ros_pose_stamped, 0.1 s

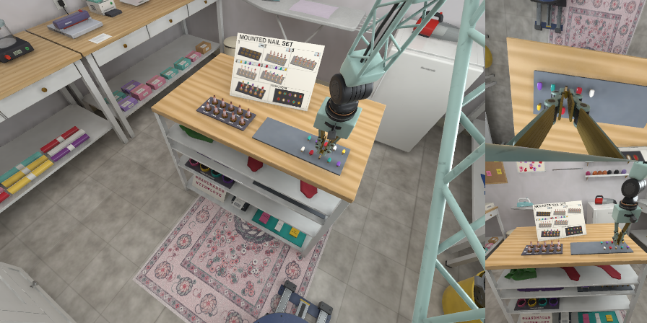R 722 274 67, 18 1 -98, -1 100 0, 9. Camera 43 248 777, 52 31 -80, 51 -86 0
pose: {position: {x: 0.7215, y: 0.2742, z: 0.0675}, orientation: {x: -0.003, y: 0.996, z: 0.003, w: 0.091}}
gripper: {position: 0.0093}

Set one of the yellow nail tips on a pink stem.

pose: {position: {x: 0.7250, y: 0.3011, z: 0.1095}, orientation: {x: -0.003, y: 0.996, z: 0.002, w: 0.088}}
gripper: {position: 0.0000}
